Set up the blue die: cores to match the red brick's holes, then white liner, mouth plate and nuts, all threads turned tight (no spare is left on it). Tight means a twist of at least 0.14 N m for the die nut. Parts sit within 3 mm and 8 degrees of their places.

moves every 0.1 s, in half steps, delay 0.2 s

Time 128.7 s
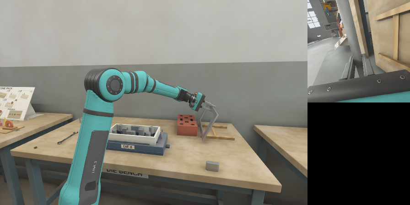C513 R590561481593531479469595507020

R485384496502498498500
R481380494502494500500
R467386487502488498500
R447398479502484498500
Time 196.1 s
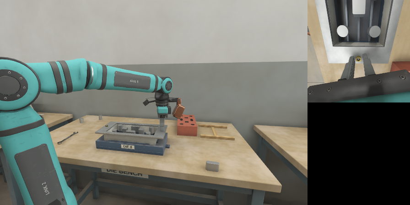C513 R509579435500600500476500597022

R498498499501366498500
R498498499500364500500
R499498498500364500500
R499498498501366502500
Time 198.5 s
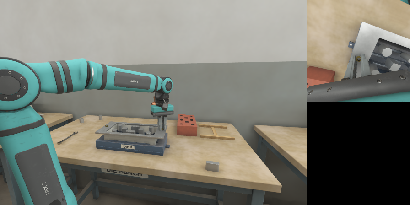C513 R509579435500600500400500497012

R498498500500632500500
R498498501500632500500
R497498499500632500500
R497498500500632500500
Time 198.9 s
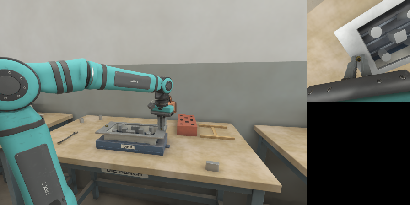C513 R509579435500600500430500571012

R498498499500632500500
R498498499500632500500
R498498499500632500500
R498498500500632500500
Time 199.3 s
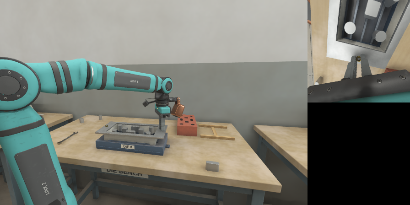C513 R509579435500600500493500600012

R498498500500632500500
R498498501500632500500
R497498499500632500500
R497498500500632500500
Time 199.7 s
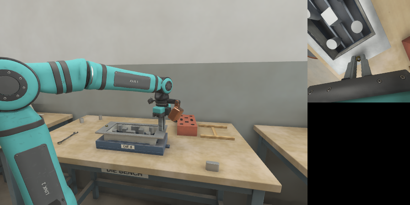C513 R509579435500600500575500566012

R498498499500630500500
R498498499499630502500
R498498500500632502500
R498498500500632500500
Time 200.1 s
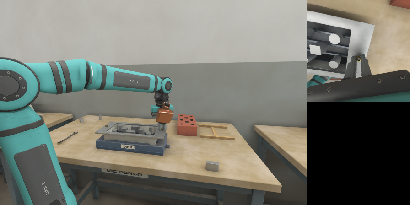C513 R509579435500600500600500491012

R498498500500600500500
R497498499500556500500
hold
hold
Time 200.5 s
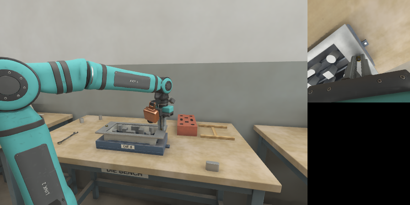C513 R509579435500600500581499441012

hold
R497498500501498502510
hold
hold
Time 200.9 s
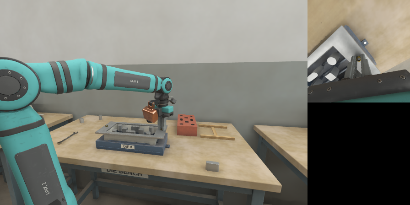C513 R509579435500600500580500440020

R499498498500472500500
R499498498500434500500
R499498498502396499500
R499498498502376499500
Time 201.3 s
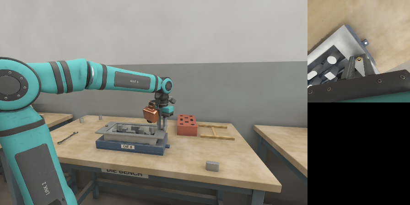C513 R509579435500600500592500460022

R499498498499368498500
R500498498500366498500
R498498500500366500500
R499498498500366500500
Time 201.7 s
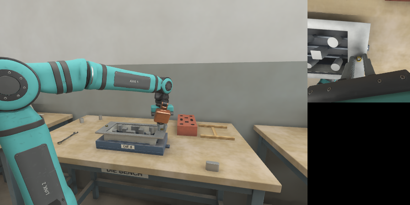C513 R509579435500600500592500539022

R498498499500366500500
R498498499501366498500
R499498498502366499500
R499498498502366499500
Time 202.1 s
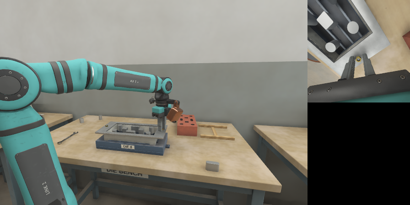C513 R509579435500600500543500590022

R498496499500366500500
R498496498500366500500
R498498498500364500500
R499498497502364501500
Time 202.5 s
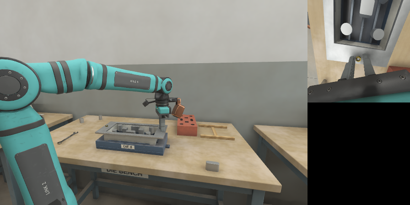C513 R509579435500600500463500593022

R498498499500366500500
R499498499501366499500
R499498498502366499500
R499498498500366500500
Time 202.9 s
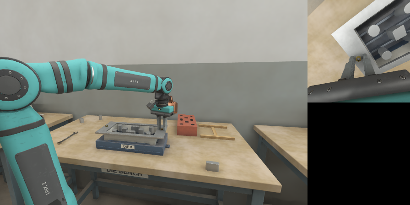C513 R509579435500600500406500535022

R500498498500366500500
R498498498500366500500
R499498498500366500500
R498498499500366500500
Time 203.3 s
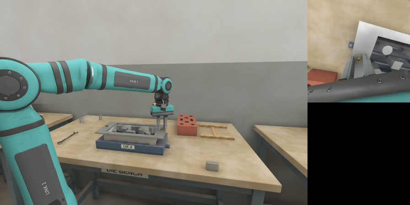C513 R509579435500600500411500454022

R498498499500366500500
R499498498500388500500
R499496498500422500496
R499498498500460500500
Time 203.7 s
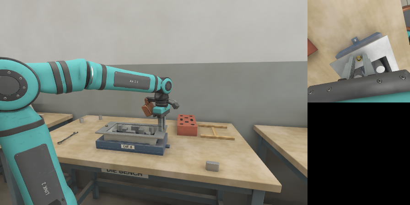C513 R509579435500600500477500403021

R498498498500484500482
R498498498500518500500
R498498500500554500500
R498498500500590500500
